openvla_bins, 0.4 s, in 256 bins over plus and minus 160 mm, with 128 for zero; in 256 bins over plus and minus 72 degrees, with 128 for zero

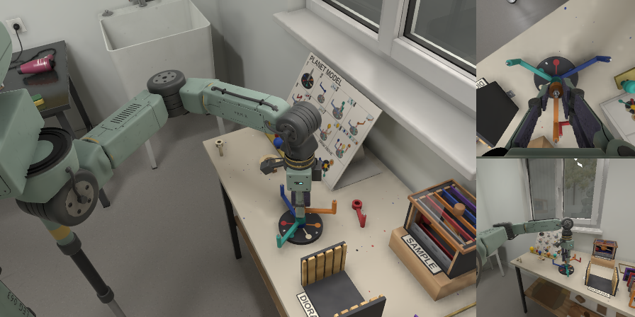R 149 113 931, 12 74 66, 16 -67 72, 23. Base. Camera 801, -11 -74 -66

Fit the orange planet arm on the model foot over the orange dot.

130 139 137 128 128 128 31 128 128 128
